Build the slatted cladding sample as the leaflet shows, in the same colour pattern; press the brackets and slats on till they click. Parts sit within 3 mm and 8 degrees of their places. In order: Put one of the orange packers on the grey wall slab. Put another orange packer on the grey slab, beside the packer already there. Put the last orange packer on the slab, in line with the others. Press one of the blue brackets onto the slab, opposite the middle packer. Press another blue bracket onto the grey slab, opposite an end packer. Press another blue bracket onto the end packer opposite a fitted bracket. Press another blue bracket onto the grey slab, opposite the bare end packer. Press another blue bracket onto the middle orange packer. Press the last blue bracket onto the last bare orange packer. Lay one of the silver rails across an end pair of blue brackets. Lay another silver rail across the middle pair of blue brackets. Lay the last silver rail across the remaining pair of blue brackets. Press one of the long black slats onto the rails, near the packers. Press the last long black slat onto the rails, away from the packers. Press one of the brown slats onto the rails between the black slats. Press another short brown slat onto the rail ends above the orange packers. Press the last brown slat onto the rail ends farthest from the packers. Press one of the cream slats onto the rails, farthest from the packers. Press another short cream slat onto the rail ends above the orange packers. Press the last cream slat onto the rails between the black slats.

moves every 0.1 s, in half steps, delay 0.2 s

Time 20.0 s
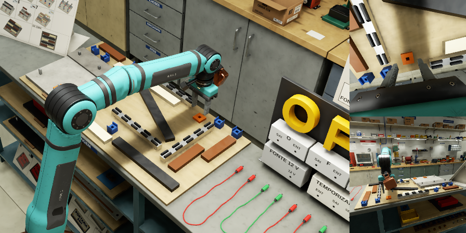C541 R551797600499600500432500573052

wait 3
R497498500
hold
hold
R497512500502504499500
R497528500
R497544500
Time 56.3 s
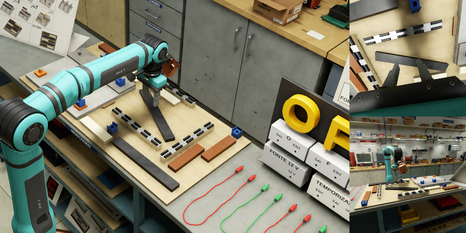C541 R509784592499600500430499571045

R639500470
R639500470
R642498470
R642500470
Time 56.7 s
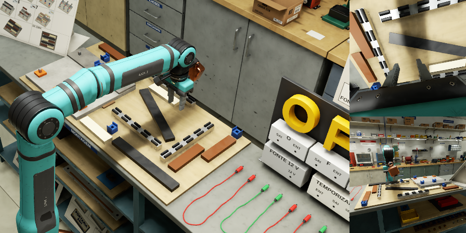C541 R532784588499600500430499571045

R640498472
R639500470499498498500
R638500471
R638502471
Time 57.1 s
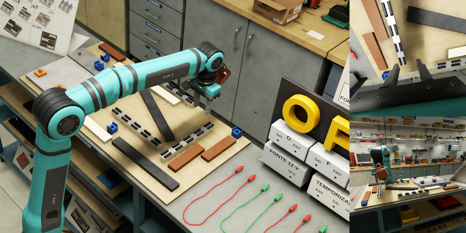C541 R556784583499600500430499571045

R623518475
R598544478
R564564486
R534566492
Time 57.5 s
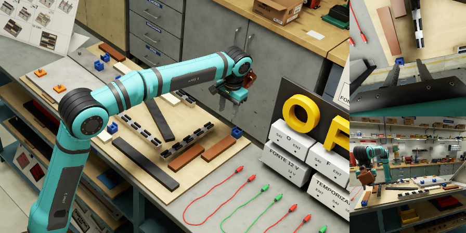C541 R578785578500600500429500571045

R513550498
R502526499
R497508500
hold
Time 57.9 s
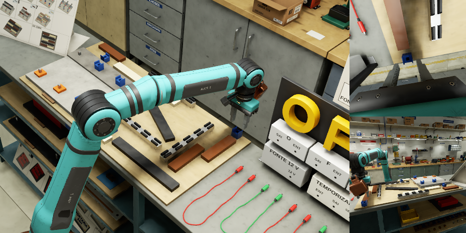C541 R585796577500600500429500571045

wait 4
R497498502
hold
hold
hold
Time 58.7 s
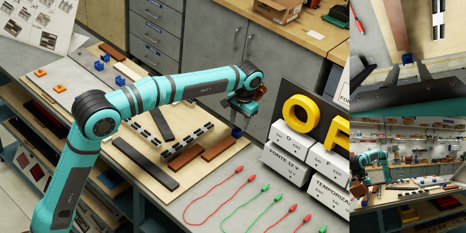C541 R585796577500600500429500571045

hold
R497520500500502500500
R499540498
R499554498500504500500
R499550498
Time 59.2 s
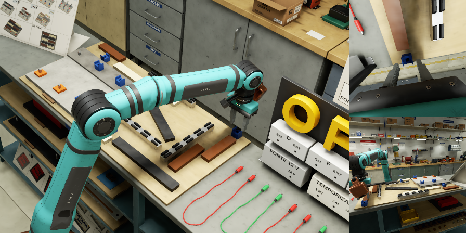C541 R584798577500600500430500571045

R497532500
hold
hold
R497498500502500499460
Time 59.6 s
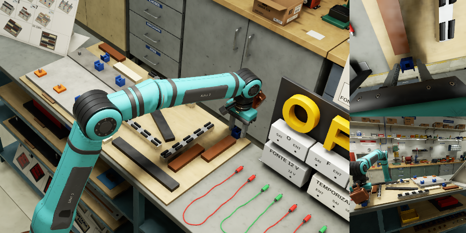C541 R585806577500600500431500572045

R497498500502500499460
R497498500500500500461
hold
R498494501
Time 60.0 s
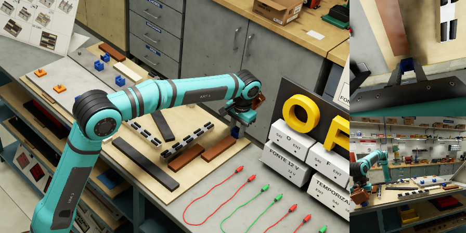C541 R584806577500600500431500572030

R497476502
R491452504
R476426515
R456412527
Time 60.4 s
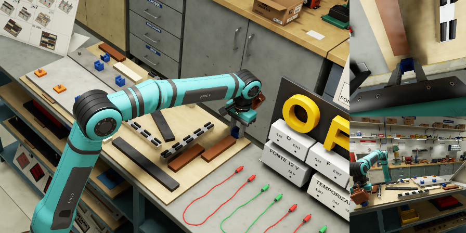C541 R584805578500600500431500572030

R431414548
R409426562
R393448574
R385464579
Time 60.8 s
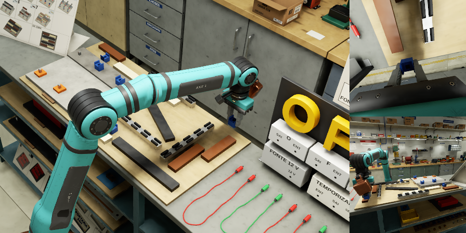C541 R577792583500600500431500572030

R381482582
R380490583
R380496583
R380498583
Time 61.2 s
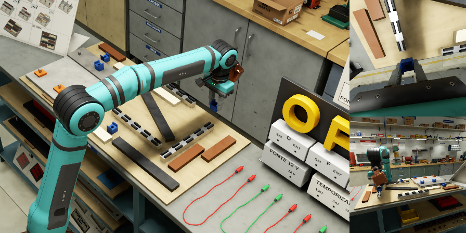C541 R558786596500600499431501572030

R380498583
R381498582
R381498582
R381498582
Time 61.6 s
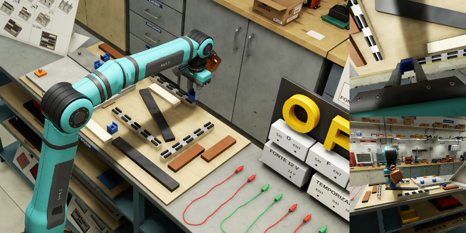C541 R538786610500600499431501572030

R381498582
R381498582
R381498582
R381498582
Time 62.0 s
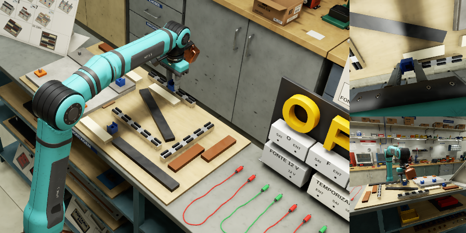C541 R519786624500600499431501572030

R381498582
R381498582
R381498582
R381498582
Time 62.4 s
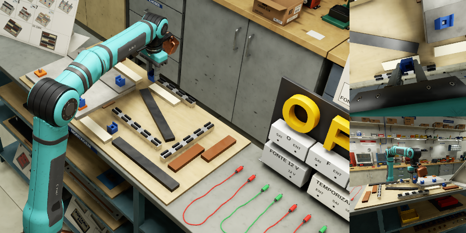C541 R499786638501600499431501572030

R383496581
R383496581
R383498581
R381498582
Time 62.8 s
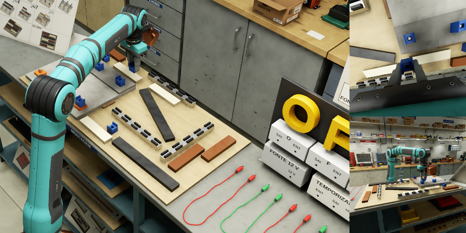C541 R479786652501600499431501572030

R381498582
R381498582
R383498581
R383498581
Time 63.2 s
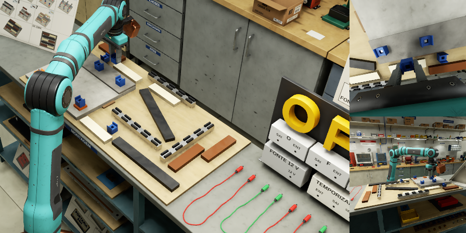C541 R459786666501600499431501572030

R383500581
R383502581
R391508575
R402512566
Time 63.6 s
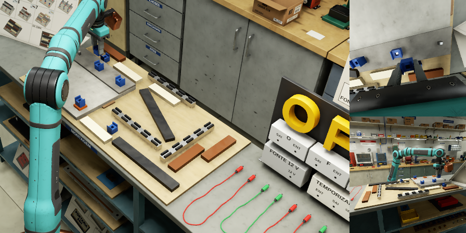C541 R440787680501600500431501572030

R425520550
R446522535
R470518517
hold
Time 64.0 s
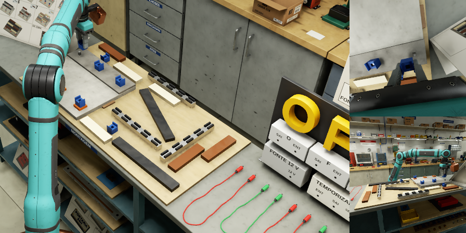C541 R424789691500600500431501572030

hold
hold
hold
hold
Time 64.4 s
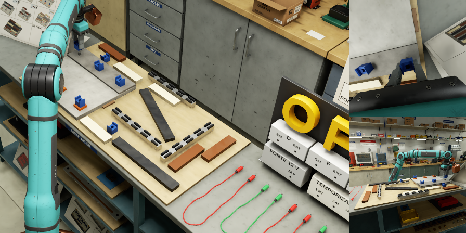C541 R422792692500600500431500572030

hold
R502496496
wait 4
R500504497
R500512497
R500518497
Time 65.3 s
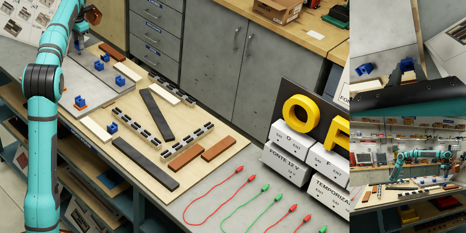C541 R422791692500600500431500572030

R499520496
R499522496
R499526496
R499528498
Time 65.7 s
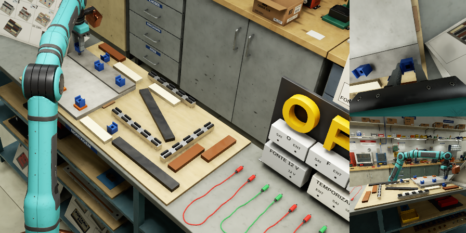C541 R422795692500600500431500572030

R500530497
R500526497
R500520497
R500520497
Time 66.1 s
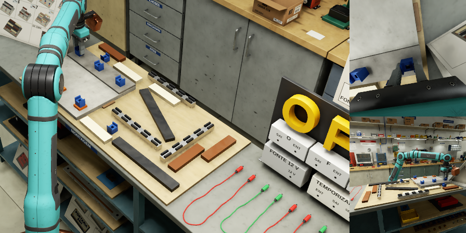C541 R422799692500600500431500572030

R500518497
R500504497
R500492497
R500488497
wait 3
R500488497500500500510
R500488497500500500509
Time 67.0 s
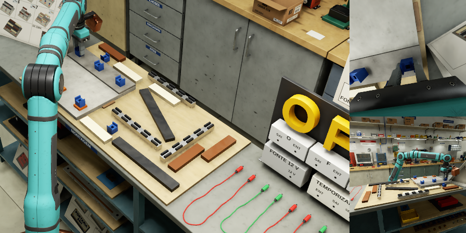C541 R422799692500600500431500572030

hold
hold
R499488498
R499468496
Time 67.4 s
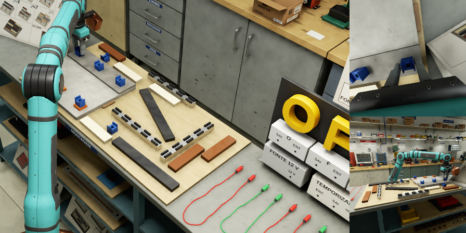C541 R422798692500600500431500572039

R505444496
R516424495
R543424498
R578442498
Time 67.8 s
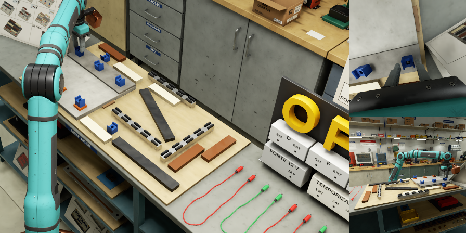C541 R423791692500600500431500572039

R608470498
R623494499
R610518498
R583544499
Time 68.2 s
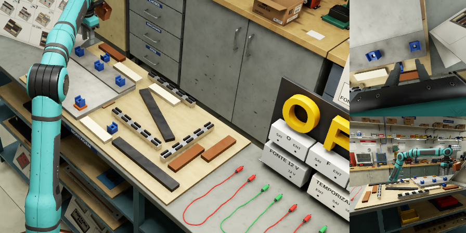C541 R438785692500600500431500572039

R552558497
R526558496502502499500
R512542496
R502522496
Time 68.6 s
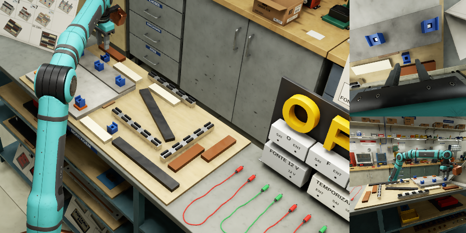C541 R449793692500600500431500572039

R500508497
hold
hold
R500520497
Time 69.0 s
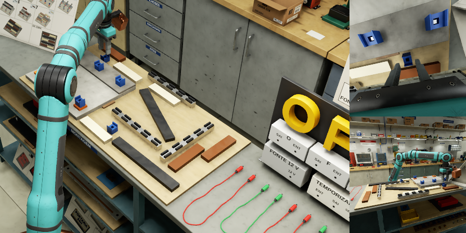C541 R450797692500600500431500573039

R500540497
R499554496
R499550496
R499532496500502500500
hold
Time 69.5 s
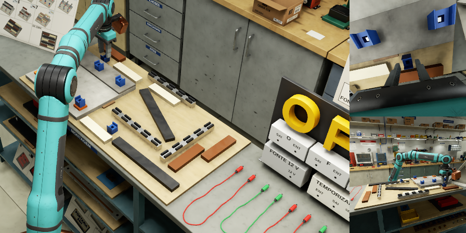C541 R450803692500600500431500573039

hold
R500496497500500500461
R500496497
hold
